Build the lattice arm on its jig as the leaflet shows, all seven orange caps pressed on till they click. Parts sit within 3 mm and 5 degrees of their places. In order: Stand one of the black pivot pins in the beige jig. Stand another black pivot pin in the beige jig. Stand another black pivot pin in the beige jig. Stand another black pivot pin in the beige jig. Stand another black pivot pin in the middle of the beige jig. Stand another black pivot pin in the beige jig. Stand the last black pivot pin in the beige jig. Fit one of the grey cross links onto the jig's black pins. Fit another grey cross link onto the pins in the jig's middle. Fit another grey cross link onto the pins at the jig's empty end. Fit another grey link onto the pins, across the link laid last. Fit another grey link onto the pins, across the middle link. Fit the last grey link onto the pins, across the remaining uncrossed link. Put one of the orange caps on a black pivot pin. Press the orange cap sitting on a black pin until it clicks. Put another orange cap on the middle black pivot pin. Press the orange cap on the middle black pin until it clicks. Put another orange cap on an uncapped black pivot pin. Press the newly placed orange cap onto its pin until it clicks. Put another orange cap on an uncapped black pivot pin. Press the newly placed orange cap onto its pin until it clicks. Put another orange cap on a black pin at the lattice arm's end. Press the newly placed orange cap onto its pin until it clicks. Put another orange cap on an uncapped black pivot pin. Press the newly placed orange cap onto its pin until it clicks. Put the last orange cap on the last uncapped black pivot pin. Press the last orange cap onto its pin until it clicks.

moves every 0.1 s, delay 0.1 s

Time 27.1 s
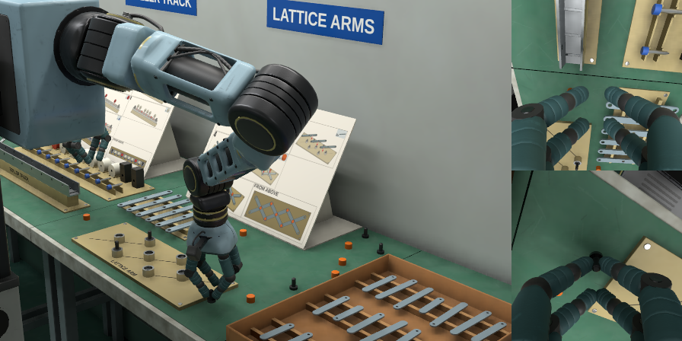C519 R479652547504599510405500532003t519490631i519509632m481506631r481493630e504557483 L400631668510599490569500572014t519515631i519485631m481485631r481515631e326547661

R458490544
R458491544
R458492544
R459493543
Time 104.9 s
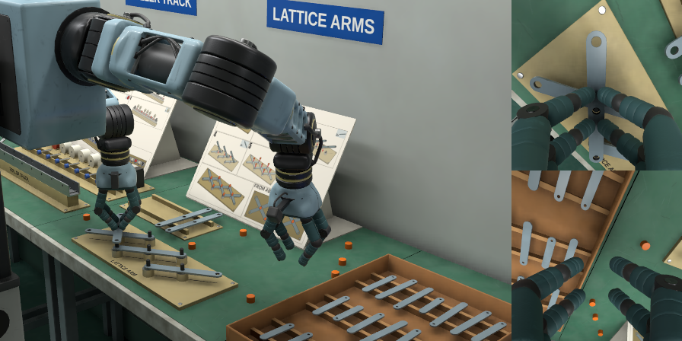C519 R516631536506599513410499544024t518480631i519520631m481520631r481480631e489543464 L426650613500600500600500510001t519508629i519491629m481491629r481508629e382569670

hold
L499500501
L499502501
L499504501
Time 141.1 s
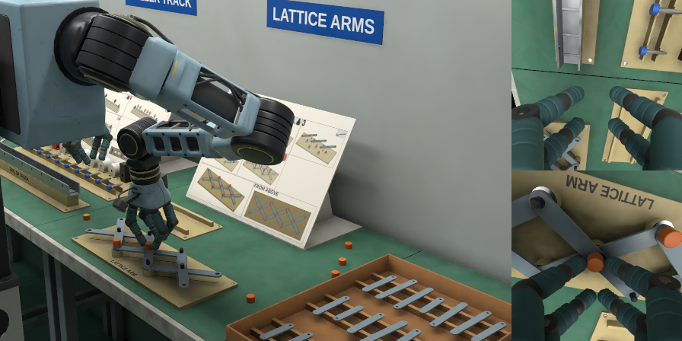C519 R448651595508599511417500556018t519482631i519516631m481509630r481491630e501580541 L400631668510599491569499572023t519520631i519480631m481480632r481520631e325547661

R501490498t500504500i500495500m500497501r500503501
R501492498m500497501r500503501
R500495498t500504501m500497501r500503501
Rt500504500i500494500m500495500r500505500
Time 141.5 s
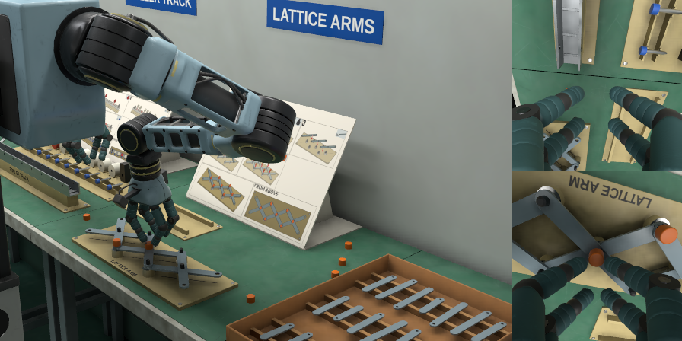C519 R448649595508599512417500556012t519485631i519513631m481509631r481491631e502579541 L400631668510599491569499572023t519520631i519480631m481480632r481520631e325547661

Rt500505500i500495500m500495500r500505500
Rt500506500i500495500
Ri500495500
R500502499t500505500i500496500
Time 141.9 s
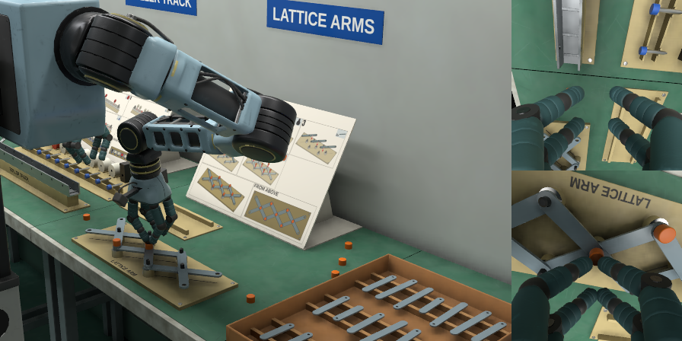C519 R448648594508599511417500556003t519489631i519508631m481507632r481493632e502579541 L400631668510599491569500572023t519520631i519480631m481480632r481520631e325547661

R500504499t500501499i500498499m500496498r500504498
R500506499t500504498i500493497m500491496r500509496
R500507498t500507496i500489494m500487493r500514493
R500507498t500508496i500487493m500485492r500515492
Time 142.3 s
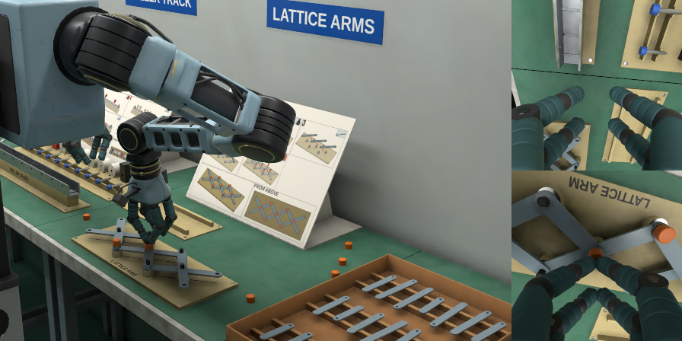C519 R448649595508599511417500556000t519492631i519506631m481506632r481494632e501579541 L400631668511599491569499572023t519520631i519480631m481480632r481520631e326547661

R501507498m500485493
Ri500487494
Rt500508497m500486493r500514493
R501503498t500504499i500493497m500492496r500508496
R501500498t500495500i500504499m500504498r500496498
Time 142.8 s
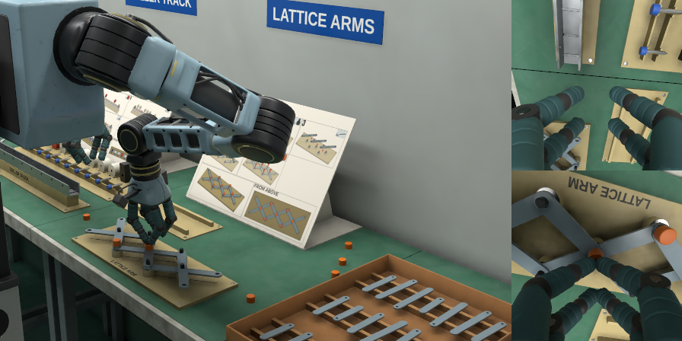C519 R448649595507599511417500556000t519492630i519507630m481506631r481495631e501579540 L400631668511599491569499572023t519520631i519480631m481480632r481520631e326547661

R500499498t500490501i500511501m500512500r500487500
R500499499t500488501i500513501m500513500r500487500
Rt500492501i500513502
Rt500497500i500507500m500505500
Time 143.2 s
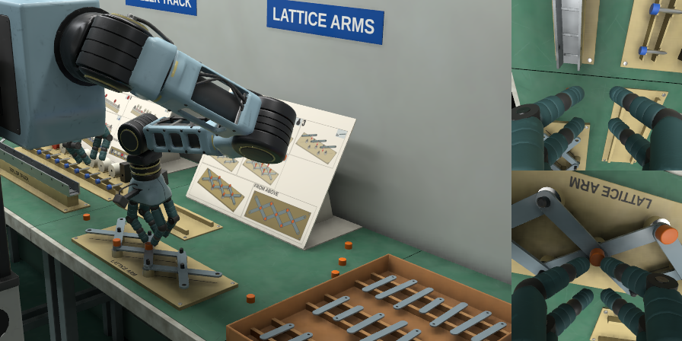C519 R448649595508599511417500556014t519484631i519514631m481514631r481486631e501579540 L401631668510599491569500572023t519520631i519480631m481480632r481520631e326547661

Ri500502500
R500498498i500499500
R500488498
R504478499
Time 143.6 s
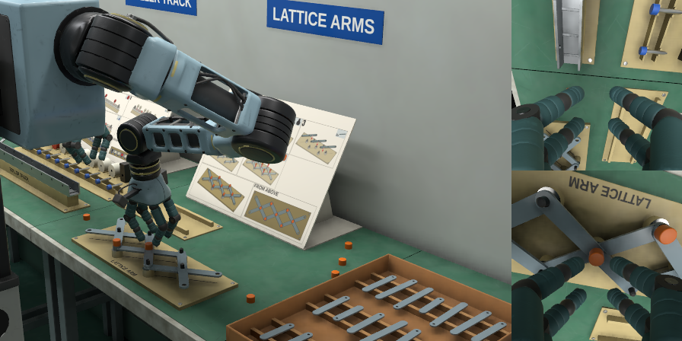C519 R448649595508599511417500556023t519481631i519520631m481519631r481481631e501579540 L400631668511599491569499572023t519520631i519480631m481480632r481520631e325547661

R523480498500498500500
R543490497499496501500
R558499496499495501500
R563504496499495501500
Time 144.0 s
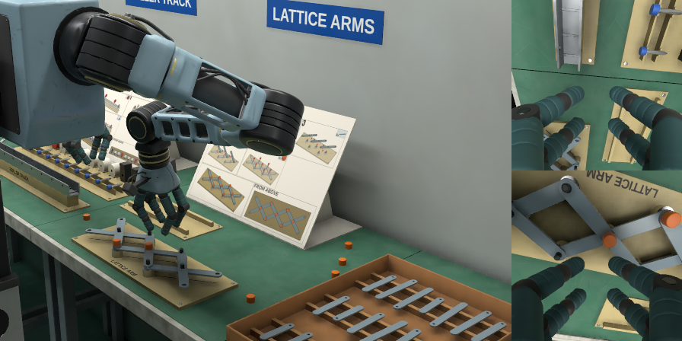C519 R457643595507599511415500553022t519481631i519519631m481519631r481481631e507573533 L400631668511599491569499572023t519520631i519480631m481480632r481520631e325547661

R564505496499495500500
R564506496499496500500
R564506497500496500500e507483479
R563506496500496500500
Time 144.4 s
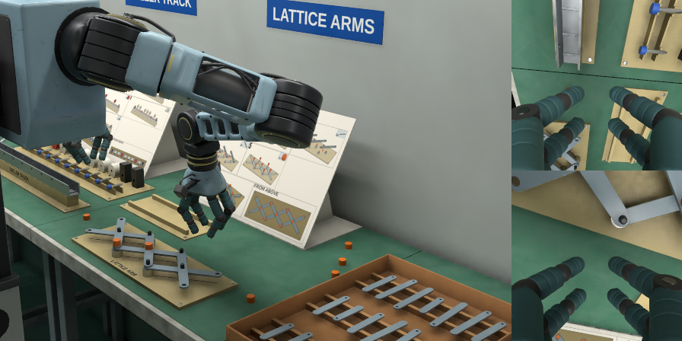C519 R478645594505599510413500548022t519481631i519519631m481519631r481481631e511568525 L401631668511599491569499572023t519520631i519480631m481480632r481520631e325547661

R564506496499495500500
R564506496499495500500
R564506496499495500500
R563506496499495500500
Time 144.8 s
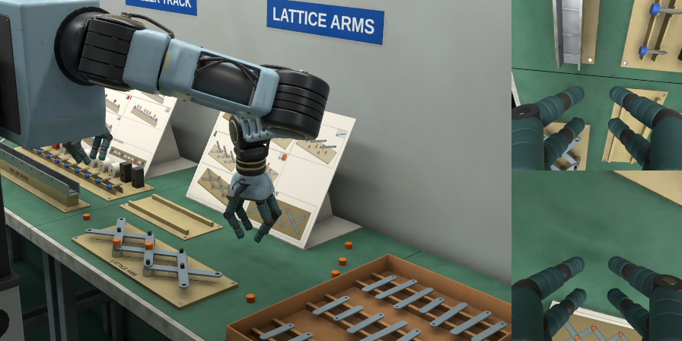C519 R501647594503600509410499543022t519481631i519519631m481519631r481481631e512564520 L401631668510599491569499572023t519520631i519480631m481480632r481520631e325547661

R563506496499495499500
R563506496499495499500
R563507496499495499500
R560508496499496500500
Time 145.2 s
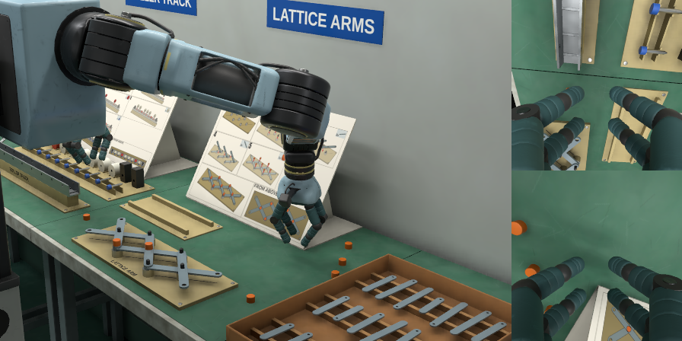C519 R524650594502600508407499537022t519481631i519519631m481519631r481481631e512563521 L401631668510599491569499572023t519520631i519480631m481480632r481520631e325547661

R550509497500496499500
R537510497500497499500
R521507498
hold
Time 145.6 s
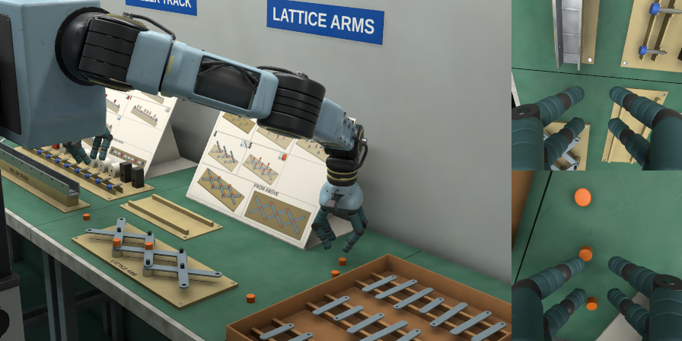C519 R543653594501600507405499533022t519481631i519519631m481519631r481481631e511566528 L401631668510599491569499572023t519520631i519480631m481480632r481520631e325547661

hold
hold
hold
hold
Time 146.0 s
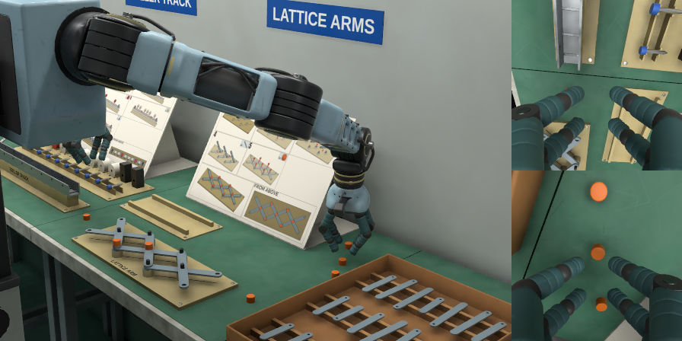C519 R546654594502600507405500532022t519481631i519519631m481519631r481481631e510567529 L401631668510599491569499572023t519520631i519480631m481480632r481520631e325547661

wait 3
R498506499
R497512499
R497516499
R498515498
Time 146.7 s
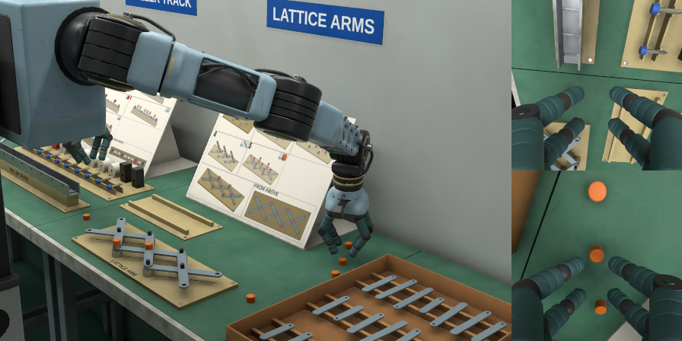C519 R545656594502600507405499532022t519481631i519519631m481519631r481481631e510569530 L401631668510599491569499572023t519520631i519480631m481480632r481520631e325547661

R499510498
hold
hold
Rt500504500i500495500m500495500r500505500
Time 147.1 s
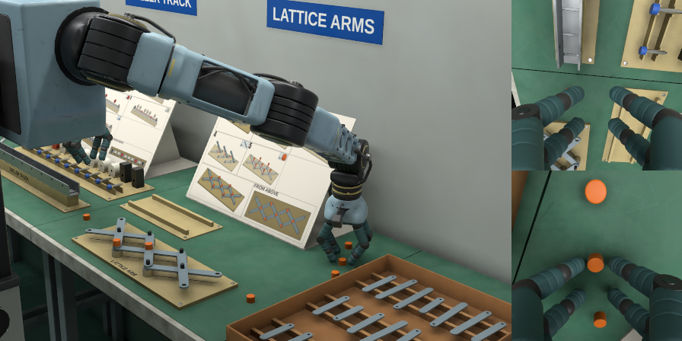C519 R545660594502600507405500532022t519481631i519519631m481519631r481481631e509570531 L400631668511599491569499572023t519520631i519480631m481480632r481520631e325547661

hold
Rt500505500r500505500
Rt500505500i500494500m500495500r500505500
Rt500504500i500494500m500495500r500505500
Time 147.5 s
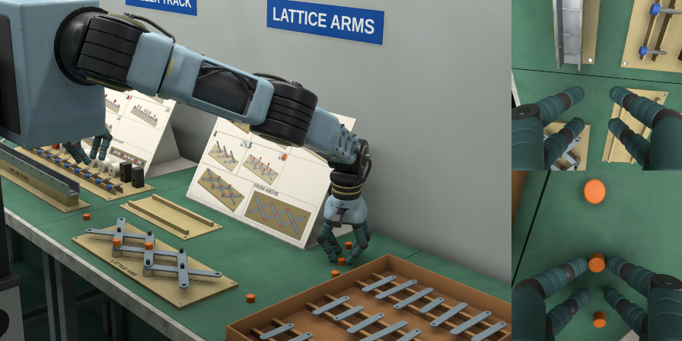C519 R545660594502600507405499532016t519485631i519517631m481515631r481485631e509570531 L400631668511599491569499572023t519520631i519480631m481480632r481520631e325547661

Rt500502500i500496500m500495500r500505500
Rt500499500i500499499m500495500r500505500
Rm500495500r500505500
Rm500495500r500505500
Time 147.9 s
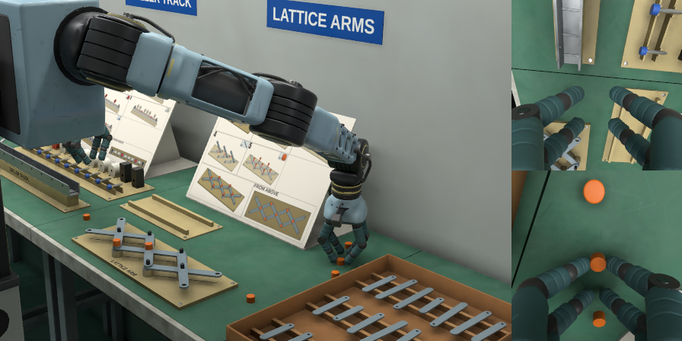C519 R545659594502600507405499532014t519486631i519516632m481509631r481491631e509570531 L400631668511599491569499572023t519520631i519480631m481480632r481520631e325547661

Rt500502499i500495499m500498499r500502499
Rt500505498i500490497m500494497r500506497
Rt500509497i500485495m500490494r500511494
R499500498t500509497i500485494m500489494r500512494
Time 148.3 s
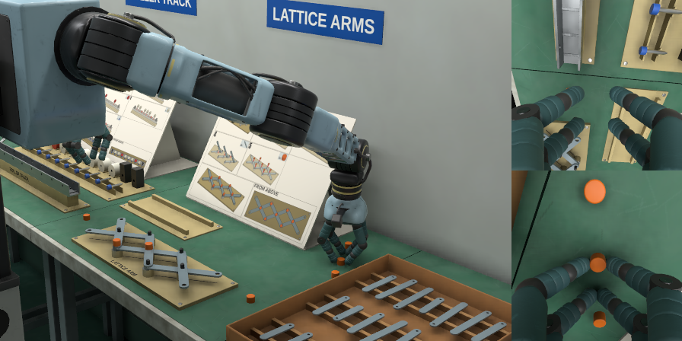C519 R545660594502600507405499532013t519487631i519516631m481507631r481493631e509570531 L400631668510599491569499572023t519520631i519480631m481480632r481520631e325547661

R494493498e504493496
R486486499
R470482500
R456483499
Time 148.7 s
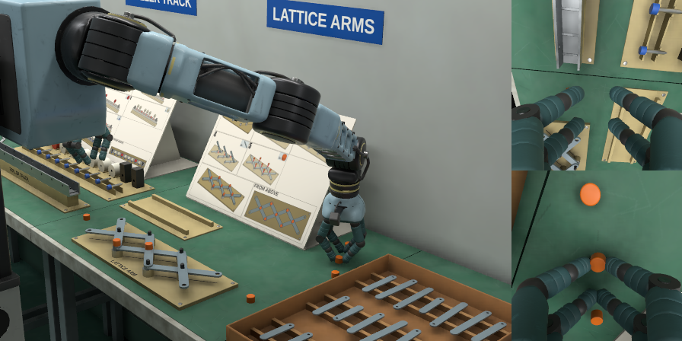C519 R542657594502600507405500532011t519488631i519514631m481506630r481494630e511567527 L401631668510599491569500572023t519520631i519480631m481480632r481520631e325546661

R446486499
R442489499
R440491499
R440492499
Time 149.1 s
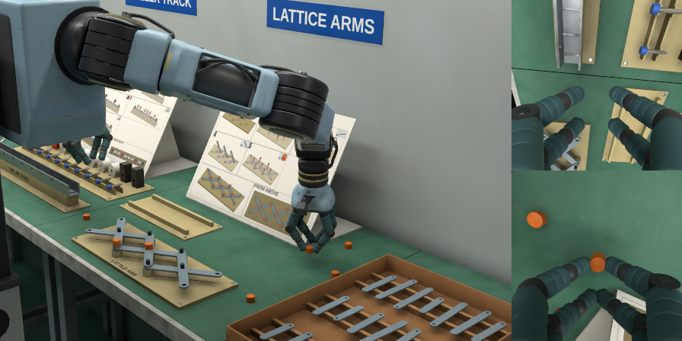C519 R523652593503600507405501532011t519488631i519514631m481506630r481494630e512564520 L400631668510599491569500572023t519520631i519480631m481480632r481520631e325546661

R441492500e501498499
R441492500
R440492500
R440493499
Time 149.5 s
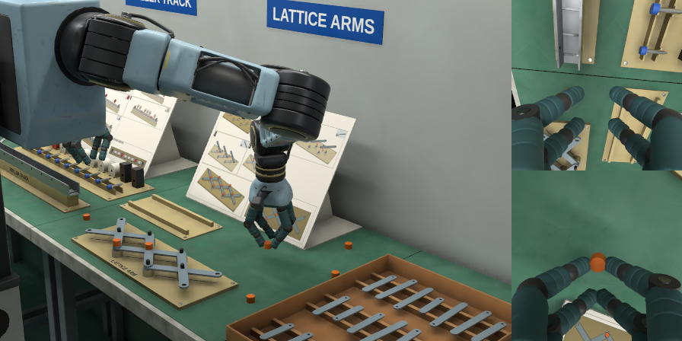C519 R505650593503600507405501532011t519488631i519514631m481506630r481494630e512564519 L401631668510599491569500572023t519520631i519480631m481480632r481520631e325547661

R440493499
R441493499
R442493499
R444494499
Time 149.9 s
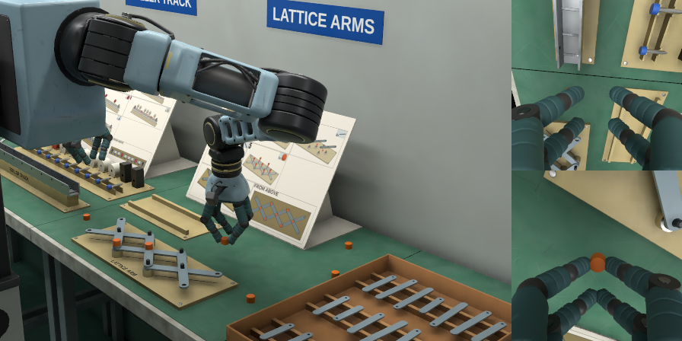C519 R483647592503600507405501532010t519488631i519514631m481506630r481494630e512566523 L401631668510599491569500572023t519520631i519480631m481480632r481520631e325547661

R453498499e495508521
R464501499e495507518
R479503499
hold
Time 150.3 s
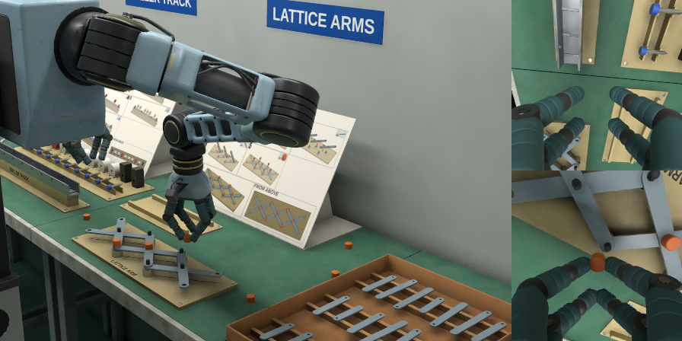C519 R466646591503600507405501532010t519488631i519514631m481506630r481494630e509569530 L400631668510599491569499572023t519520631i519480631m481480632r481520631e325547661

R498500499500500501500
hold
hold
hold
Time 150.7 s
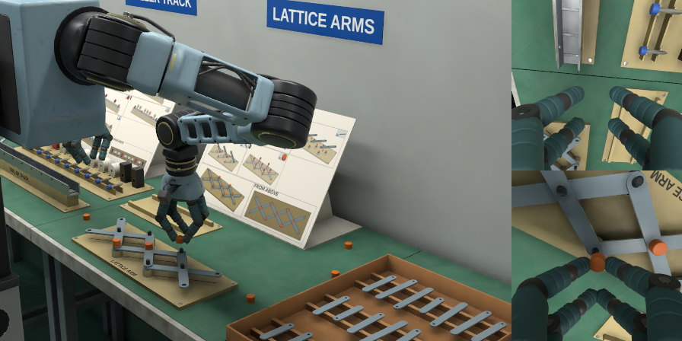C519 R463647591502600507405500532010t519488631i519514631m481506630r481494630e509570531 L401631668510599491569500572023t519520631i519480631m481480632r481520631e326547661

hold
R501501498
R502503498
R502505498
R502506498
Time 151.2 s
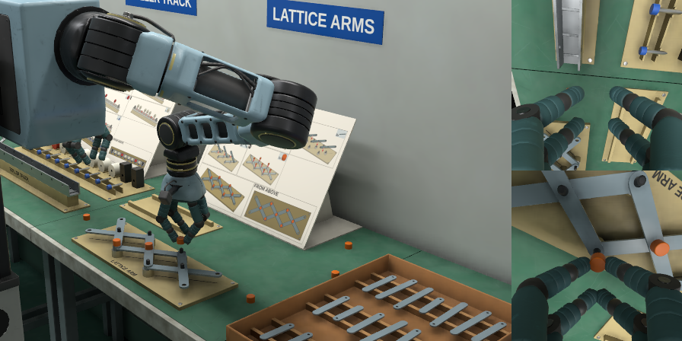C519 R464647591502600507405500532010t519488631i519514631m481506630r481494630e509570530 L400631668510599491569499572023t519520631i519480631m481480632r481520631e325547661

R501507498
R501507498
R500506498
R500506499
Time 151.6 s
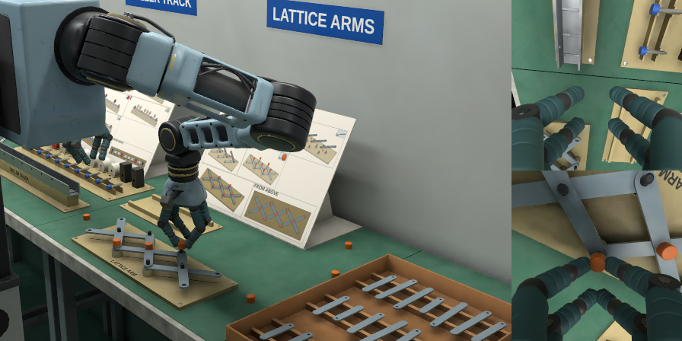C519 R464650591502600507405500532010t519488631i519514631m481506630r481494630e509571530 L400631668510599491569499572023t519520631i519480631m481480632r481520631e325546661

R499506499
hold
hold
hold
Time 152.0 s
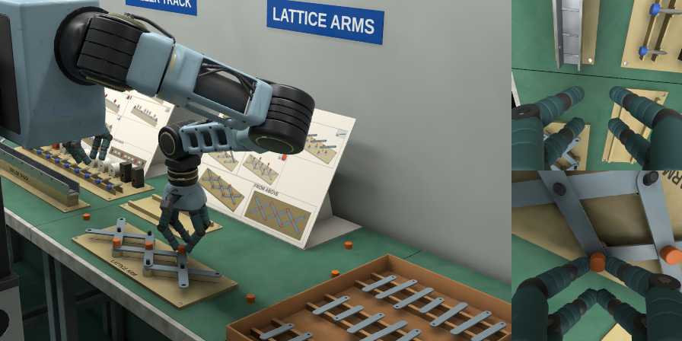C519 R464652591502600507405500532010t519488631i519514631m481506630r481494630e508572530 L400631668510599491569500572023t519520631i519480631m481480632r481520631e325547661

hold
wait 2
R501500498
hold
hold
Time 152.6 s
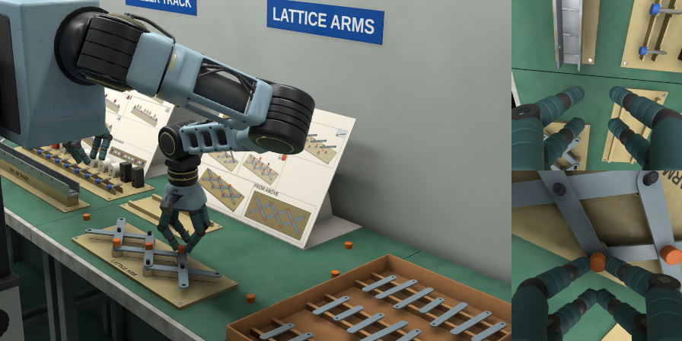C519 R464652591502600507405500532010t519488631i519514631m481506630r481494630e508572530 L400631668510599491569500572023t519520631i519480631m481480632r481520631e325546661

hold
Rt500506498i500491497m500493497r500508496
R500501499t500502499i500497499m500498499r500502499
Rt500499500i500501500m500501500r500499500
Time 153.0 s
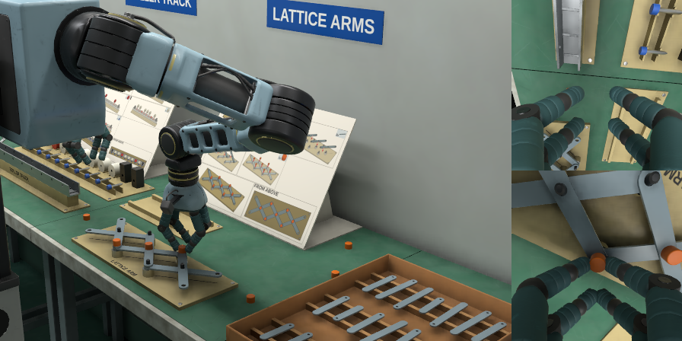C519 R464652591502600507405500532011t519487631i519514631m481506630r481494630e508572530 L400631668510599491569499572023t519520631i519480631m481480632r481520631e325547661

Rt500496500i500503500m500503500r500496500
R500499499t500495500i500504500m500505500r500495500
R500497499m500504500
R499493499t500499500
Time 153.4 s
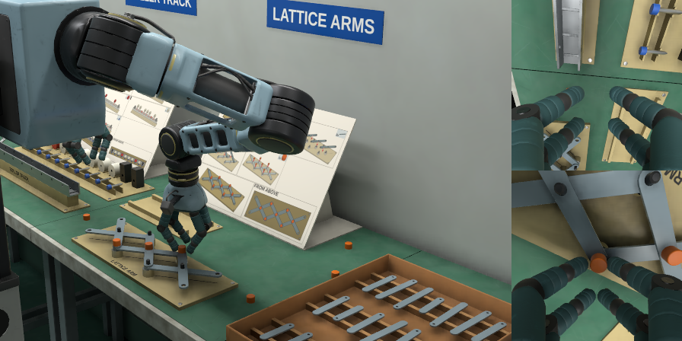C519 R464652591502600507405500532019t519483631i519518631m481510630r481489631e508572530 L401631668510599491569500572023t519520631i519480631m481480632r481520631e326547661

R498490498t500504501i500495500m500497501r500504501
R498491498i500495500m500497501r500504501
Rt500504500i500495500r500504500
R500498499t500506500i500495500m500495500r500505500
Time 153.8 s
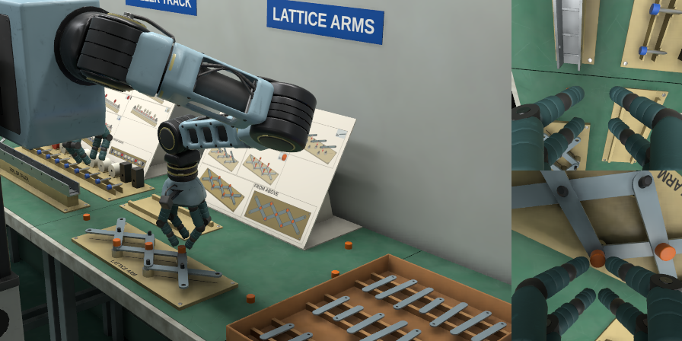C519 R464649591502600507405500532012t519486631i519515631m481508631r481492631e509571530 L400631668510599491569499572023t519520631i519480631m481480632r481520631e325547661

Rt500506500i500495500
Rt500505500i500495500
Rt500506500i500495500
R500502499i500495500
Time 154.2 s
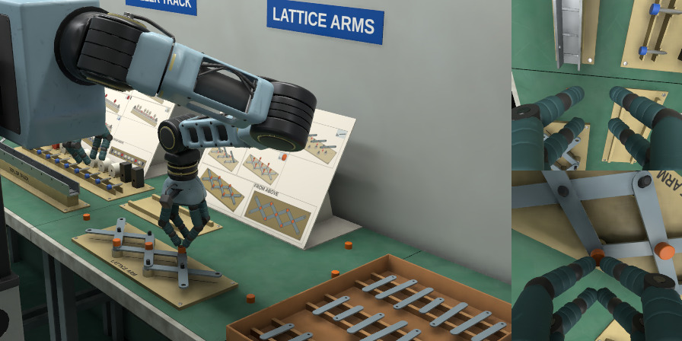C519 R464649591502600507405500532002t519492631i519510631m481507632r481493632e509571530 L400631668510599491569500572023t519520631i519480631m481480632r481520631e325547661

R500504499i500495500
R499505499t500502498i500496498m500494497r500506497
R500507498t500505497i500491496m500489495r500511495
R500508498t500509495i500487493m500485492r500516492
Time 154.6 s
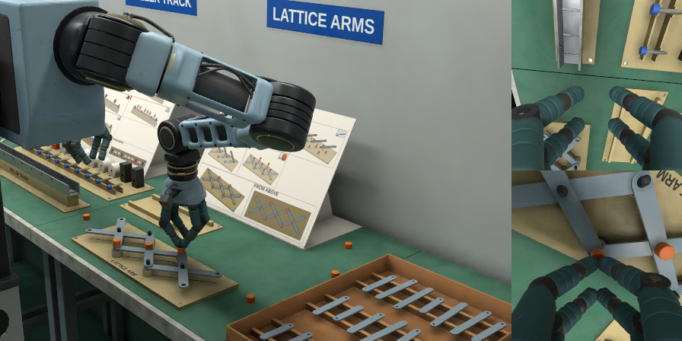C519 R464649591502600507405500532000t519494631i519509632m481507632r481494632e509571530 L400631668511599491569499572023t519520631i519480631m481480632r481520631e326546661

hold
R500507498
R500506498m500486493
R500503498t500503498i500492496m500492496r500508495
R500500499t500494500i500502499m500504499r500496498
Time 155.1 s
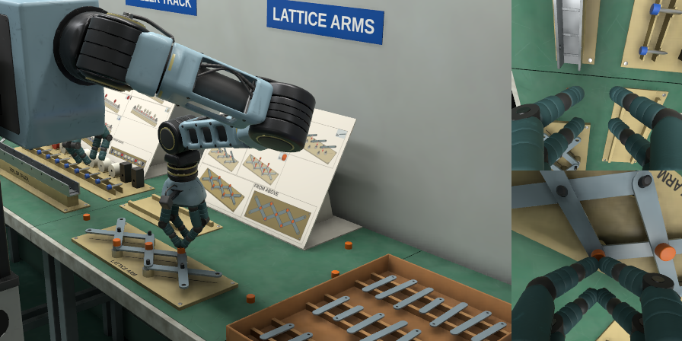C519 R464649591502600506405500532000t519494630i519509631m481506631r481495632e509571530 L400631668510599491569499572023t519520631i519480631m481480632r481520631e326547661

Rt500487501i500509501m500512500r500487500
Rt500487501i500511501m500513500r500487500
R500499498i500510502
Ri500505500m500505500
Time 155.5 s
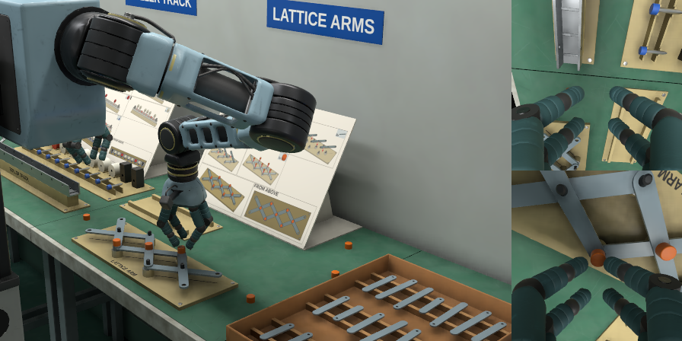C519 R464650591502600507405500532018t519483631i519516631m481516631r481484631e509571530 L401631668510599491569500572023t519520631i519480631m481480632r481520631e325547661

Rt500499500
R500498499
R500488499
R504478498500499500500
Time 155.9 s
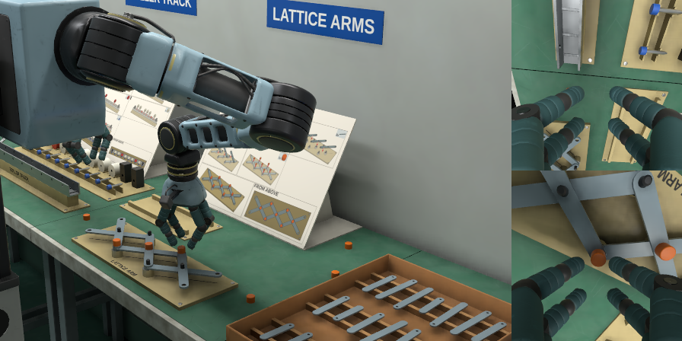C519 R464648591502600507405500532023t519481631i519519631m481519631r481481631e509571530 L400631668510599491569500572023t519520631i519480631m481480632r481520631e325547661

R522481495500495500500
R543491491500491500500
R557501488500489500500
R562506486500488500500
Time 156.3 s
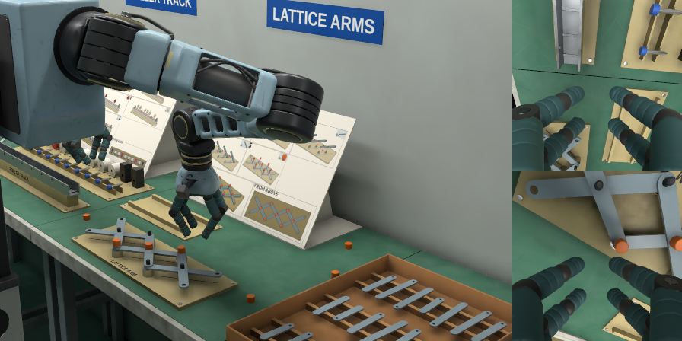C519 R474644589501600507403500525023t519481631i519519631m481519631r481481631e511567525 L400631668511599491569499572023t519520631i519480631m481480632r481520631e325546661

R563508486500487499500
R563508486500487499500
R563508487500487499500
R563507487500487499500e501490488
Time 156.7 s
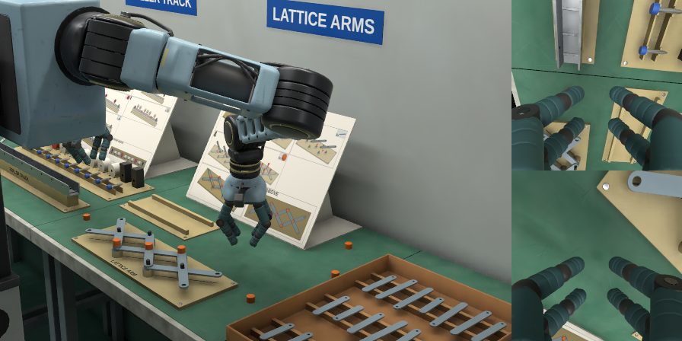C519 R497646586500600507400499510023t519481631i519519631m481519631r481481631e513562514 L401631668510599491569499572023t519520631i519480631m481480632r481520631e325546661

R563508487500487499500
R563508486500488499500
R562508487501488499500
R560509487501488499500
